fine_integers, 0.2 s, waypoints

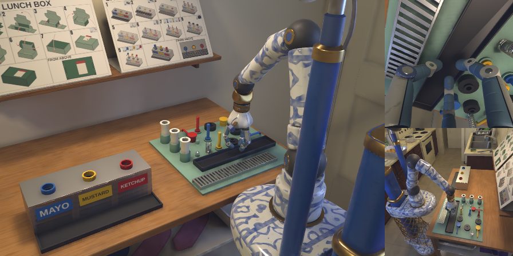R 428 -76 56, 1 0 -100, 100 -1 1, 27, tips 0 -21 147, 19 11 147, -19 11 147. Base. Camera -503 747 790, 73 -49 -47, -54 -84 2
42822,-7632,5636,22320,22091,114,2707,0,-2109,14657,1870,1111,14678,-1870,1114,14663,0,0,0

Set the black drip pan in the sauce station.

41074,-7609,5816,22345,22103,87,2686,0,-2119,14657,1865,1007,14678,-1865,1010,14662,2,-3,0
